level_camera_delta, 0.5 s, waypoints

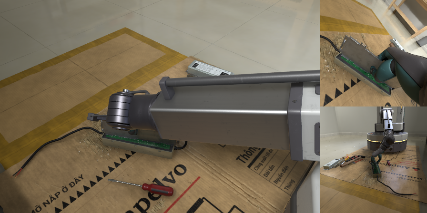R -74 582 506, -1 100 1, 21 0 98, 0, tips 18 52 115, 21 62 122, 4 62 123, -12 67 119, -27 71 107. Camera 655, 0 68 73, 100 0 0

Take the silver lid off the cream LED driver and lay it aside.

R500490500500501500500t502516491i500487496m501488494r500494499l499499500
